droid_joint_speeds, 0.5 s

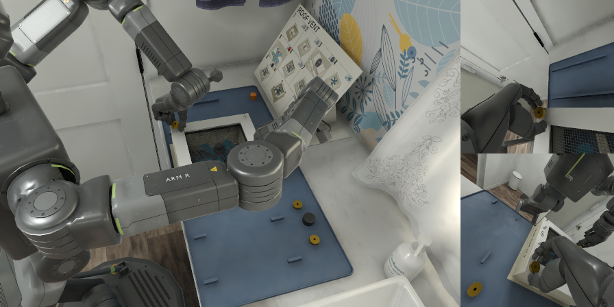R joints 93 25 -100 51 126 -108 -126, 501 -206 114, 0 0 -100, -90 43 0, 30, tips 15 24 124, 24 70 126, 7 69 126, -10 40 66, -21 39 60. L joints 122 -2 -131 96 121 -88 173, 387 69 114, 0 0 -100, 13 -99 0, 30, tips 15 -24 125, 24 -69 125, 7 -69 125, -10 -40 66, -22 -39 59. Torso joints 347. Base. Camera 38 -630 822, 42 53 -74, 80 -61 2

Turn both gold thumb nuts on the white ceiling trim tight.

[0.00, 0.00, 0.00, -0.01, 0.00, 0.00, -0.01, 0.96, 0.000, 0.013, 0.000, -0.002, -0.018, 0.000, 0.000, -0.016, 0.000, 0.000, 0.000, 0.000, 0.000, 0.000, 0.000, 0.00, 0.00, 0.00, 0.00, 0.00, 0.00, 0.00, 0.83, 0.002, -0.017, -0.002, -0.001, 0.012, -0.001, -0.002, 0.013, 0.000, 0.000, 0.000, 0.000, 0.000, 0.000, 0.000, 0.000, 0.000, 0.000, 0.000]
